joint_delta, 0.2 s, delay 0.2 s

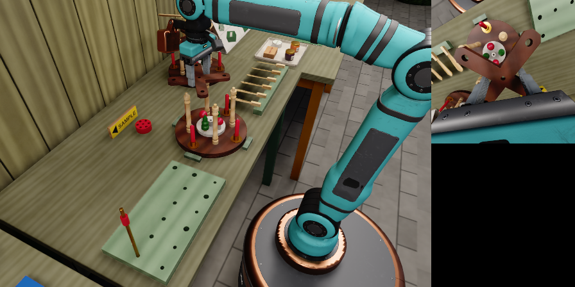R joints -14 -13 103 0 89 8, 513 112 245, 0 1 -100, -11 99 1, 64. Camera -76 694 742, 49 -54 -68, -75 -67 0

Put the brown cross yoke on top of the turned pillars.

R543479553498467436488
